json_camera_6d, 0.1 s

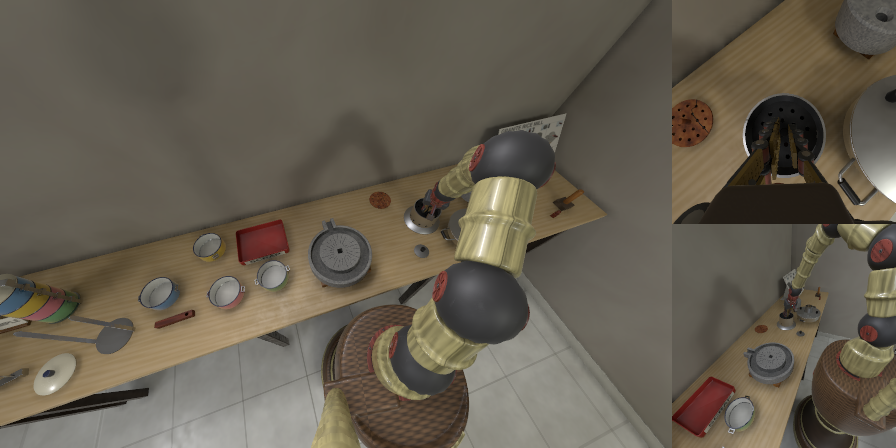R 428 -73 1046, 16 16 97, 92 33 -21, 13. Head -9 57. Camera 943, 0 -53 -84
{"arm": {"position": [0.428, -0.073, 1.046], "rotation": [0.356, -0.930, 0.092, 0.920, 0.331, -0.208], "gripper": 0.013}, "head": [-0.149, 1.001]}

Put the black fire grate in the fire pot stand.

{"arm": {"position": [0.429, -0.072, 1.046], "rotation": [0.355, -0.930, 0.092, 0.920, 0.331, -0.207], "gripper": 0.032}, "head": [-0.150, 1.001]}
